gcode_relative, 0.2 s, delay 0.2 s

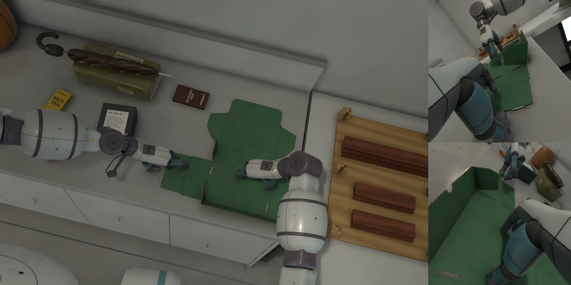R 522 -458 22, 1 1 -100, 30 95 1, 62, tips 19 0 153, 22 111 154, 8 54 93. L 540 -154 21, 2 -33 -94, -8 94 -33, 29, tips 24 -24 133, 25 -92 135, 9 -54 93. Base. Camera 31 -229 1342, 43 -5 -90, 7 -99 9

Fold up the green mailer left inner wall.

T1 G91 G1 X0.0 Y0.0 Z0.0 A0.0 B0.0 C0.0 S46.8
T1 M100 (thumb) 1.1 2.2 0.7
T2 G91 G1 X-2.2 Y-4.5 Z-6.8 A6.2 B0.6 C0.1 S29.3
